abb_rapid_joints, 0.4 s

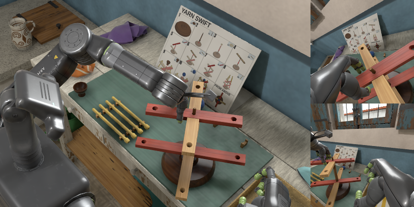R joints 65 108 -49 107 154 -51 -13, 384 -387 325, 13 70 -71, 94 14 31, 33, tips 15 13 110, 15 80 110, 7 43 74, -10 40 66, -21 39 60. L joints 126 -4 -96 81 86 -103 117, 476 -77 284, 5 -3 -100, -81 -59 -2, 46, tips 15 -16 125, 24 -77 125, 6 -77 125, -10 -41 64, -22 -39 58. Torso joints 239. Base. Camera -108 -576 1119, 48 50 -72, 73 -69 0
T_ROB_R: MoveAbsJ [65.2,108.2,-48.9,106.7,153.5,-50.9,-13.1], vmax, fine, tool0;
T_ROB_R: g_MoveTo 33.4;
T_ROB_R: Set_thumb [15.3,13.4,109.5];
T_ROB_R: Set_index [15.2,80.2,110.3];
T_ROB_R: Set_middle [6.6,43.2,74.1];
T_ROB_R: Set_ring [-9.8,40.3,66.1];
T_ROB_R: Set_little [-21.4,39.3,59.9];
T_ROB_L: MoveAbsJ [126.0,-3.9,-96.1,81.2,86.2,-102.9,116.7], vmax, fine, tool0;
T_ROB_L: g_MoveTo 46.2;
T_ROB_L: Set_thumb [15.1,-16.0,124.6];
T_ROB_L: Set_index [23.5,-77.2,125.4];
T_ROB_L: Set_middle [5.9,-77.0,125.3];
T_ROB_L: Set_ring [-9.8,-40.5,63.9];
T_ROB_L: Set_little [-21.7,-39.3,58.1];
Set_torso [238.6];
Set_base [0.0,0.0,0.0];

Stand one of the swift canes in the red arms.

T_ROB_R: MoveAbsJ [65.2,108.2,-48.9,106.8,153.5,-50.9,-13.1], vmax, fine, tool0;
T_ROB_R: g_MoveTo 33.5;
T_ROB_R: Set_thumb [14.7,12.6,109.9];
T_ROB_R: Set_index [15.9,80.6,110.7];
T_ROB_R: Set_middle [6.6,44.0,73.4];
T_ROB_R: Set_ring [-9.7,39.9,65.5];
T_ROB_R: Set_little [-21.2,39.4,60.0];
T_ROB_L: MoveAbsJ [128.1,-1.9,-94.2,82.2,87.5,-104.9,115.3], vmax, fine, tool0;
T_ROB_L: Set_thumb [14.9,-15.7,124.6];
T_ROB_L: Set_index [23.5,-77.3,125.4];
T_ROB_L: Set_middle [5.9,-77.1,125.3];
T_ROB_L: Set_ring [-9.8,-40.5,65.5];
T_ROB_L: Set_little [-21.3,-39.5,59.9];
Set_base [-0.1,-0.1,0.0];
